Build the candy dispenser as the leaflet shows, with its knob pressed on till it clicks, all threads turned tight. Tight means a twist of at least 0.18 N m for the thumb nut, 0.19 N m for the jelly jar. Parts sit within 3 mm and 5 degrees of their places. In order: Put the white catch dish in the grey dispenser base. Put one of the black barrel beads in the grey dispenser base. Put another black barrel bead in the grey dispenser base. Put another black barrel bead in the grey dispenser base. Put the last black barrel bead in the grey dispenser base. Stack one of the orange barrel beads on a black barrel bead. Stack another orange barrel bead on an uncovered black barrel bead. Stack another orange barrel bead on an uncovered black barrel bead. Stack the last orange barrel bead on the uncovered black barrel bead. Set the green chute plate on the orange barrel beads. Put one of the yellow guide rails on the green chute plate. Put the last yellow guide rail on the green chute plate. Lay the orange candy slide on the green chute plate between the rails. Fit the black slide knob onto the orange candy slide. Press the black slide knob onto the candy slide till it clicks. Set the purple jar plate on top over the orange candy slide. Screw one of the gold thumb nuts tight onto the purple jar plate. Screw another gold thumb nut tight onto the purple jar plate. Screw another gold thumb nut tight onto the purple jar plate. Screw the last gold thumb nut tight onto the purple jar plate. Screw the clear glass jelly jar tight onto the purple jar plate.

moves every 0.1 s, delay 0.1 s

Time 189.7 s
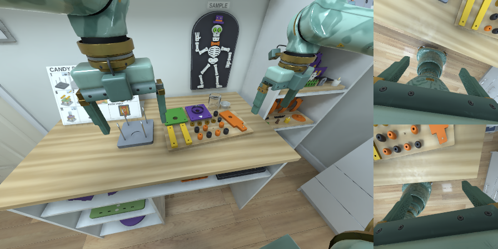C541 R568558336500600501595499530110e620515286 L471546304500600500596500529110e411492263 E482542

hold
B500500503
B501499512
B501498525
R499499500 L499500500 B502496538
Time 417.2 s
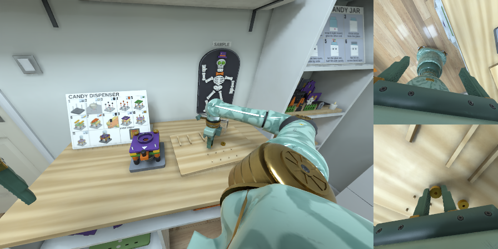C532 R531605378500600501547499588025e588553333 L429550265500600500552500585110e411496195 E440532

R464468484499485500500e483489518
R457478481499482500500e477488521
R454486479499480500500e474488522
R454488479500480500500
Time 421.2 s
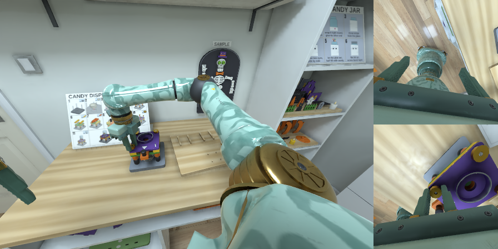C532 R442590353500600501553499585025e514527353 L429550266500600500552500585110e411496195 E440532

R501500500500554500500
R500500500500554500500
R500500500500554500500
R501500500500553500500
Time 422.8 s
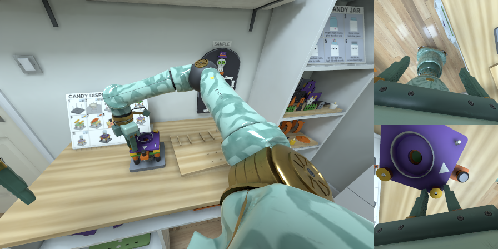C532 R443590353500600501575500434032e513519351 L429550265500600500552500585110e411496195 E440532

R501499500500444500500
R500500500500443500500
R500500499500442500500
R500499499500442500500
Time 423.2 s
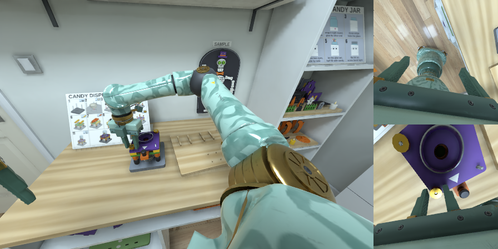C532 R443589353500600501600500506032e514525353 L429550265500600500552500585110e411496195 E440532

R501499499500442500500
R500499500500442500500
R500500500500443500500e500510502
R500500499500443500500
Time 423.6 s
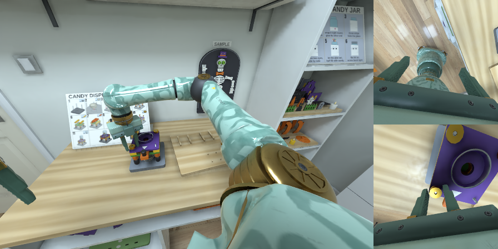C532 R442589353500600501563499577032e514530354 L429550265500600500552500585110e411496195 E440532

R501500499500442500500
R501499499500442500500
R500499499500442500500
R500500499500442500500
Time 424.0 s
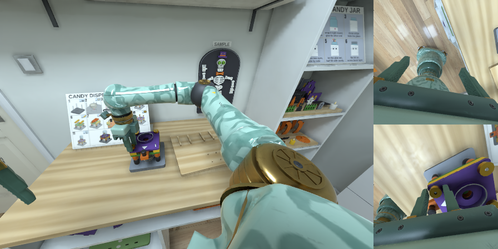C532 R443589353500600501486499599032e514535355 L429550265500600500552500585110e411496195 E440532

R500500499501442500500
R501500499501443500500
R501499500500443500500e501507501
R501499500500443500500
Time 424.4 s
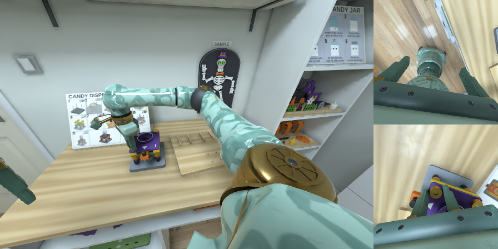C532 R443589352500600502417499556032e514539355 L429550265500600500552500585110e411496195 E440532

R500499500500443500500
R500500499500442500500
R501500499500443500500
R501499500500443500500
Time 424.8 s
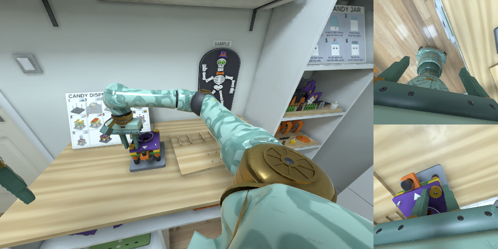C532 R443589352500600501402500478032e514543355 L429549265500600500552500585110e411495195 E440532

R501499500500442500500
R500500499500443500500
R500500499500443500500
R500499500500442501500
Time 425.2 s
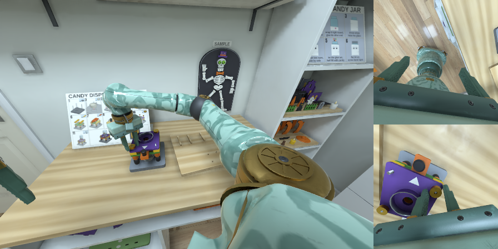C532 R443589352500600501459501409032e513548355 L429549265500600500552500585110e411495195 E440532

R500499500500442501500
R501500500500443500500
R501500499500443500500
R500499500500447500484
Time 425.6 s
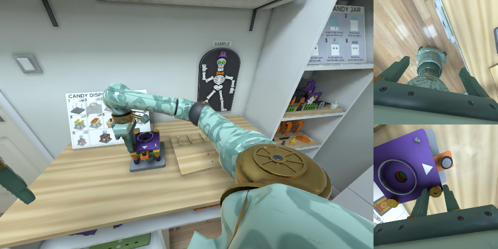C532 R443589353500600501530501405032e512553354 L429549265500600500552500585110e411495195 E440532

R500499500500463500500
R501500500500483500500
R501500500500497500500
R501500500500507500500
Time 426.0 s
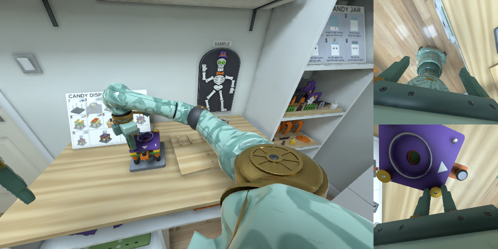C532 R443589353500600501567501426025e512555354 L429549265500600500552500585110e412495195 E440532

R500500499500526500500
R500500499500546500500
R501500499500556500500
R501500499500558500500
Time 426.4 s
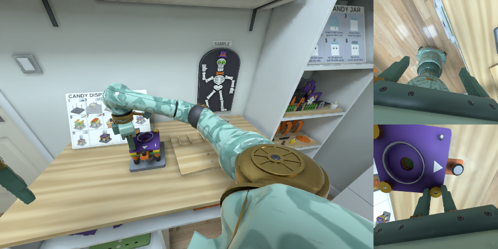C532 R443589353499600501528501404025e513552354 L429549265500600500552500585110e411495195 E440532

R501500499500557499500
R500500499500557499500
R500500499500558500500
R500500499500558500500
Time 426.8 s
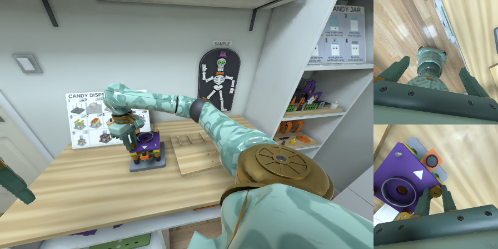C532 R443589353500600501449501414025e514546355 L429549265500600500552500585110e411495195 E440532

R500500499500558500500
R500500499500558500500
R500500499500558500500
R500500499500558500500
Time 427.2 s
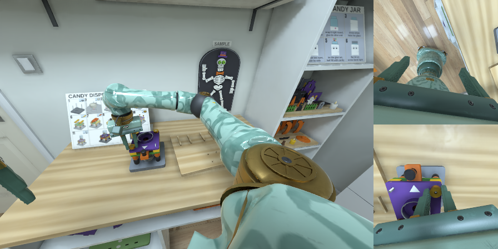C532 R443589352500600502400500490025e514542355 L429549265500600500552500585110e411495195 E440532

R500500499500558500500
R500500499500558500500
R500500499500558500500
R500500500500558500500
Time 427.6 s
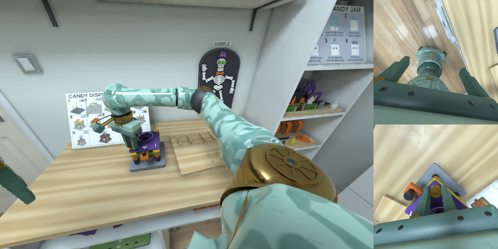C532 R443589352500600502419499559025e514537355 L429549265500600500552500585110e411495195 E440532

R500500500500558500500
R500500500500558501500
R500500500500558501500
R500500500500558500500
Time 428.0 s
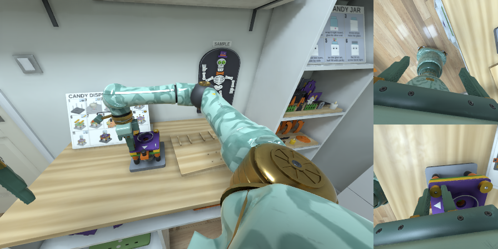C532 R443589352500600502500498600025e515533354 L429549265500600500552500585110e411495195 E440532

R500500500500558500500e498485497
R500500500500558500500
R500500501500558500500
R500500501500558500500
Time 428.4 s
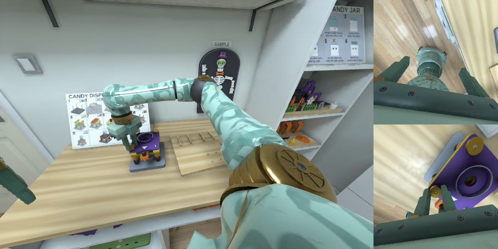C532 R443589353501600501566499575025e514528353 L429550265500600500552500585110e411496195 E440532

R500500501501558500500
R500500501501557501500
R500500501501558501500
R500500501500558500500
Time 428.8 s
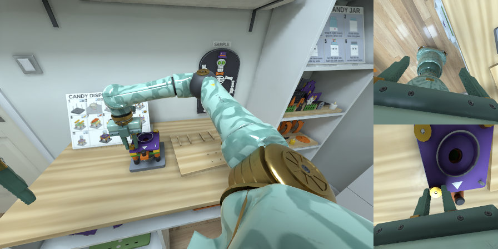C532 R443589353500600501600500502025e513523352 L429550265500600500552500585110e411496195 E440532

R501500501500558500500
R501500501501554500500
R500500500501535500500
R500500500500514500500
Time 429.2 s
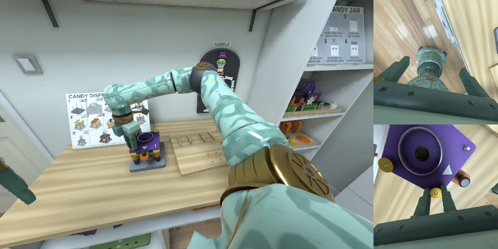C532 R443589353500600501572501431024e513518351 L429550265500600500552500585110e411496195 E440532

hold
hold
R500500500500496500510
R500500500500490500508
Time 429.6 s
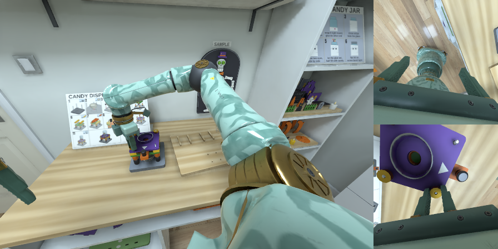C532 R443589353500600501570501428028e513518351 L429550265500600500552500585110e411496195 E440532

R500500500500472500500
R500499499500454500500e501508503
R500499499500444500500
R500500499500443500500
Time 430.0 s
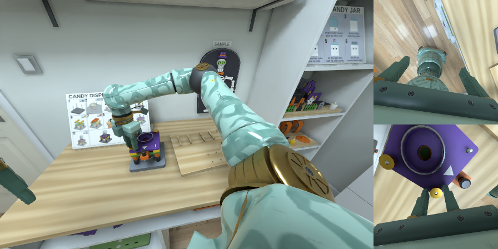C532 R443590353500600501594500466031e513522352 L429550265500600500552500585110e411496195 E440532

R500500500500442500500
R500500500500442500500
R500499500500442500500
R500500499500442500500
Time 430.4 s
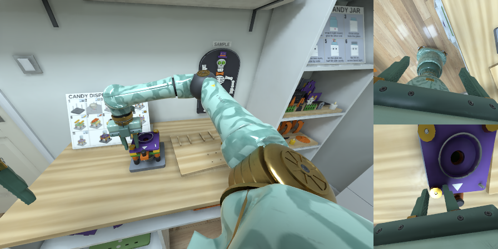C532 R442590353500600501583499555031e514528353 L429550265500600500552500585110e411496195 E440532

R500500499500442500500
R501500499500443500500
R501499499500442500500e499507501
R500499499500443500500
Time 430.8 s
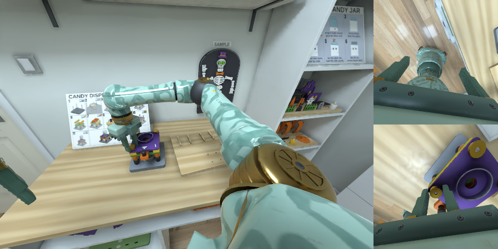C532 R443590353500600501516499599031e514532354 L429550265500600500552500585110e411496195 E440532

R500499499500442500500
R501501499500442500500
R500500500501442500500
R500500500501442500500
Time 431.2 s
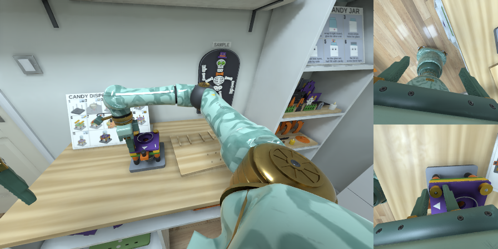C532 R442590353500600502439499579031e514537355 L429550265500600500552500585110e411496195 E440532

R500499499500442500500
R501499499500443500500
R501499500500443500500
R501500500500443500500
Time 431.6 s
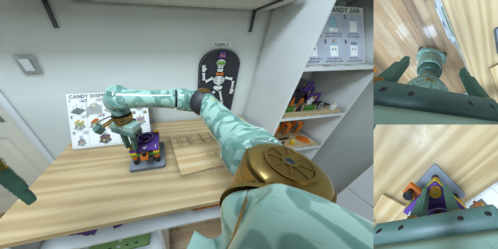C532 R442590353500600502400500508031e514542355 L429550266500600500552500585110e411496195 E440532

R500500499500443500500
R500500499500443500500
R501500499500443500500
R501500500500443500500
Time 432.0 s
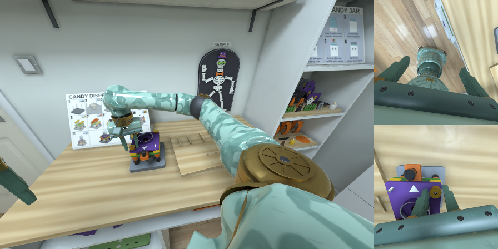C532 R442590353500600501420501440031e514547355 L429550266500600500552500585110e411496195 E440532

R501499500500442500500
R500499500500442500500
R500499500500443501500
R500500500500443501500
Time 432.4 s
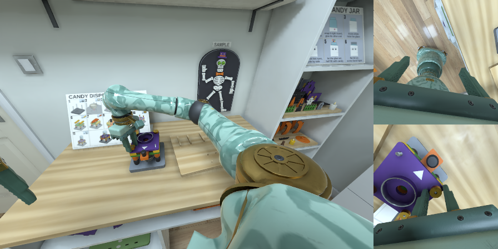C532 R442590353500600501490501401031e513552354 L429550266500600500552500585110e411496195 E440532

R501500500500443500500
R501500499500446500484
R500500499500463500500
R500499500500483500500
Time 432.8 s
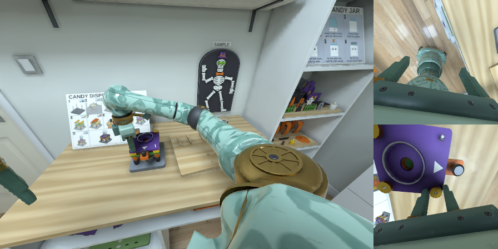C532 R443590353500600501562501422024e512557353 L429550266500600500552500585110e411496195 E440532

R500499500500497500500
R500499500500507500500
R500499499500526500500
R500499499500546500500
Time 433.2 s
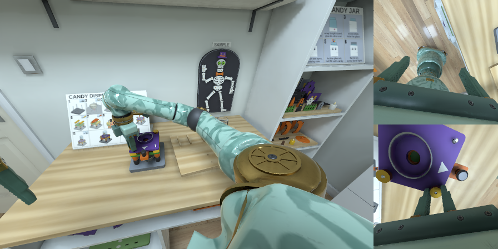C532 R442590353500600501562501422023e512556354 L429550266500600500552500585110e411496195 E440532

R500499499500556500500
R500499499500557500500
R500499499500558500500
R500500499500558500500
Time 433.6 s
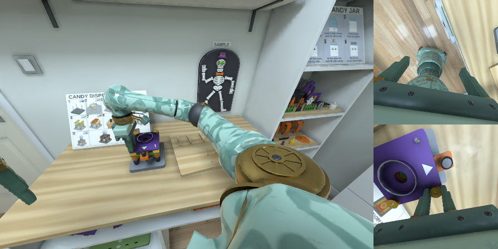C532 R442590353499600501489501401023e513550355 L429550266500600500552500585110e411496195 E440532

R500500499500559500500
R500500499500558500500
R500500499500558500500
R500500499500558500500
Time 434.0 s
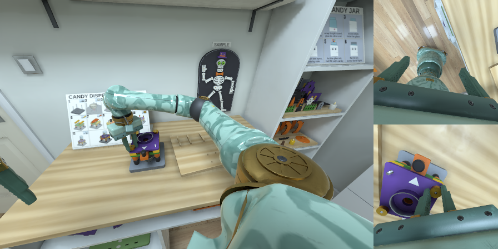C532 R442590353499600502419500441023e514545355 L429550266500600500552500585110e411496195 E440532

R500500499500558500500
R500500499500558500500
R500500499500558500500
R500500499500559500500
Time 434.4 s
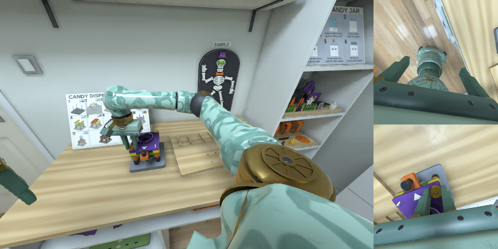C532 R442590353500600502405499530023e514541355 L429550266500600500552500585110e411496195 E440532

R500500500500558500500
R500500500500558500500
R500500500500558500500e500486499
R499500500500558500500
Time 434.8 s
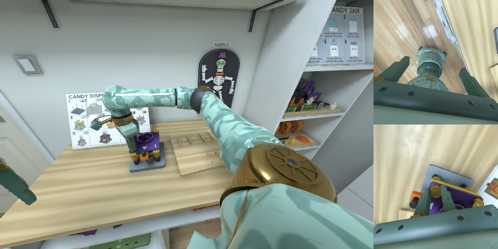C532 R442590353500600502449498586023e514536355 L429550266500600500552500585110e411496195 E440532

R500500500500558501500
R500500500500558501500
R500500500500558500500
R500500500500558500500
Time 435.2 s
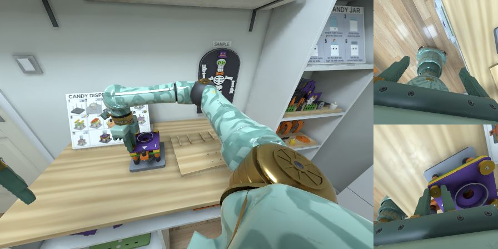C532 R443590353500600502529498596023e514531354 L429550265500600500552500585110e411496195 E440532

R500500500500558500500
R500500501500557500500
R500500501500558500500
R500500501500558500500
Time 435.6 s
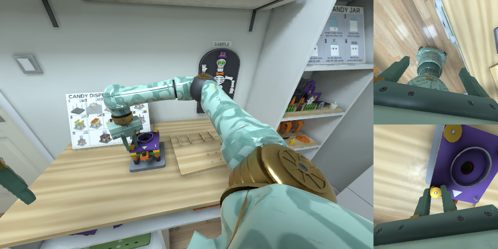C532 R443590353500600501594499533023e514526353 L429550265500600500552500585110e411496195 E440532

R500500501501558500500e499485495
R500500501501558500500
R500500501501558500500
R500500501501554500500
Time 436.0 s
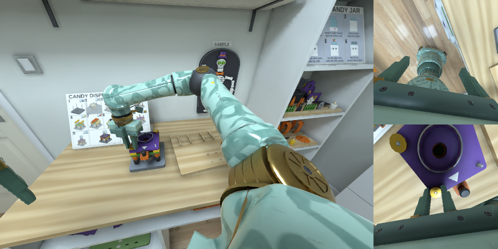C532 R443590353500600501593500462023e513521351 L429550265500600500552500585110e411496195 E440532

R501500501501535500500
hold
hold
hold
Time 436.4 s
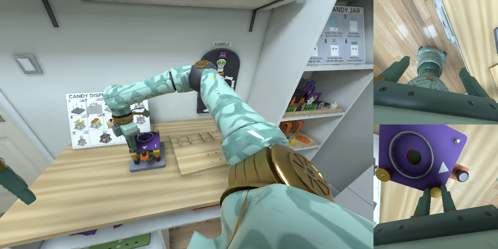C532 R443590352500600501569500428023e513518351 L429550265500600500552500585110e411496195 E440532

R500500501501496500510
R500500501501490500508
R500500501500472500500
R500499499500453500500
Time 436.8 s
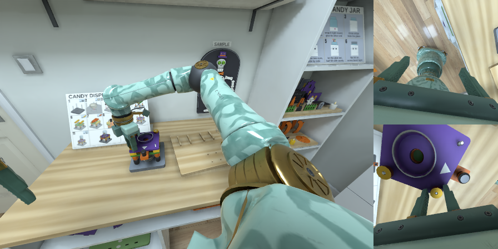C532 R443590353500600501581500441031e513520351 L429550265500600500552500585110e411496195 E440532

R500499499500444500500
R501500499500443500500e502509503
R501500500500442500500
R500499500500442500500
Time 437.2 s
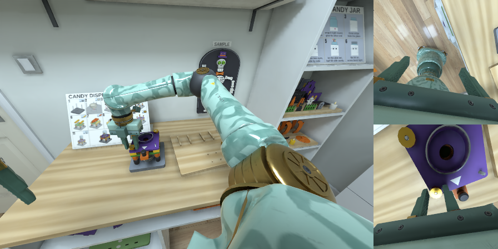C532 R443590353500600501598500519031e514524353 L429550265500600500552500585110e411496195 E440532

R500500500500443500500
R500500499500443500500
R500500499500443500500
R500499499500442500500
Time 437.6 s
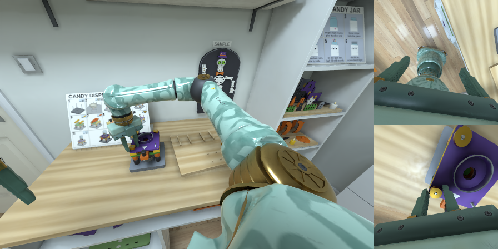C532 R442590353500600501553499585031e514530354 L429550265500600500552500585110e411496195 E440532

R500499500500443500500
R501500499500442500500
R501500499500443500500
R500500499501442500500
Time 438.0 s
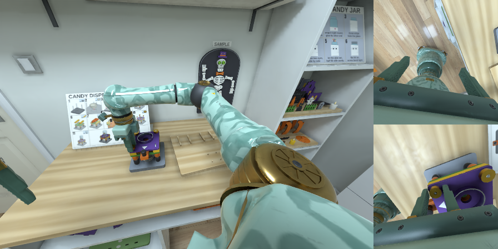C532 R443590353500600501474499597031e514535355 L429550265500600500552500585110e411496195 E440532

R500499499501442500500
R500499499500443500500e501509501
R501500500500443500500
R501500500500442500500
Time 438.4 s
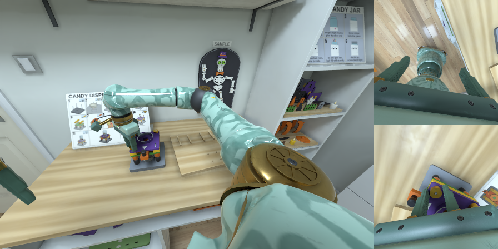C532 R443590352500600502407499537031e514539355 L429550265500600500552500585110e411495195 E440532

R501499499500443500500
R501499499500442500500
R500500499500442500500
R500500500500442500500
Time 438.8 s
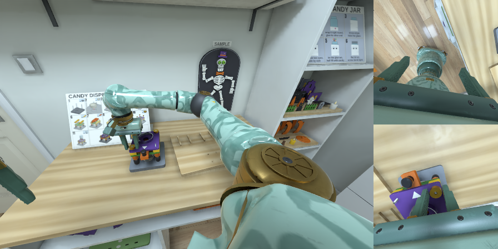C532 R443590352500600501406500466031e514544355 L429549265500600500552500585110e411495195 E440532

R500500500500443500500
R501499500500443500500e500508499
R501499499500443500500
R500499499500442501500
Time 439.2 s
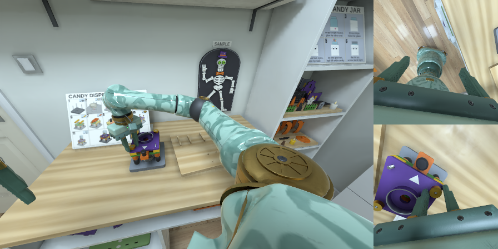C532 R443590352500600501470501405031e513548355 L429550265500600500552500585110e411496195 E440532

R500501500500443501500
R500500501500442500500
R501500500500442500500
R501499499500446500484
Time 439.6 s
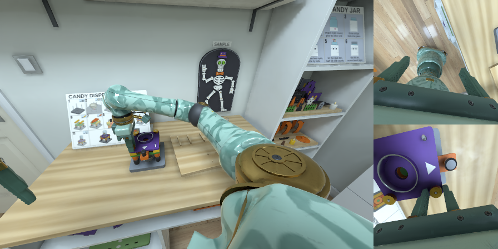C532 R443590353500600501541501409031e512554354 L429550265500600500552500585110e411496195 E440532

R500499499500463500500
R500499500500483500500
R500499500500497500500
R500499500500507500500
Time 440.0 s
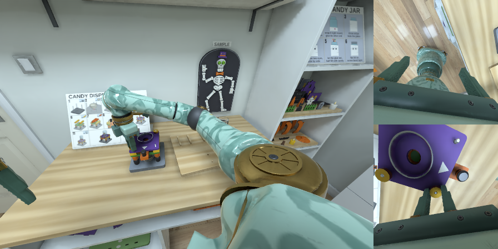C532 R443590353500600501569500428024e512556353 L429550265500600500552500585110e411496195 E440532

R500500500501527500500
R500500500501546500500
R500500500500556500500
R500500500500558500500
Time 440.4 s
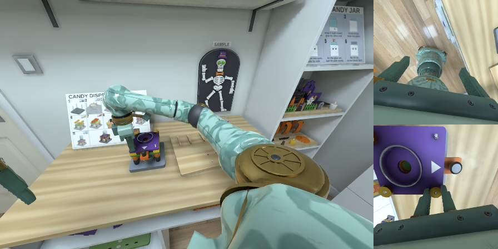C532 R442590353500600501521501402023e512552354 L429550265500600500552500585110e411496195 E440532

R500500500500559500500
R500500499500558500500
R500500499500557500500
R500500499500558500500
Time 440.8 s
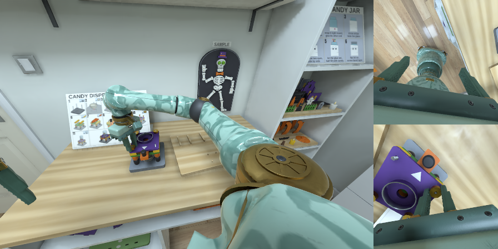C532 R443590353499600501433501425023e514547355 L429550265500600500552500585110e411496195 E440532

R500500499500559500500
R500500499500558500500
R500500499500558500500
R500500499500558500500
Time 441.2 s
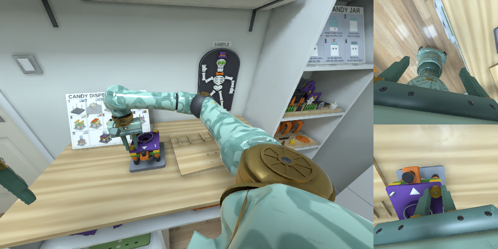C532 R443590353499600502401500488023e514542355 L429550265500600500552500585110e411496195 E440532

R500500499500558500500
R499500499500558500500
R499500500500559500500
R499500500500558500500
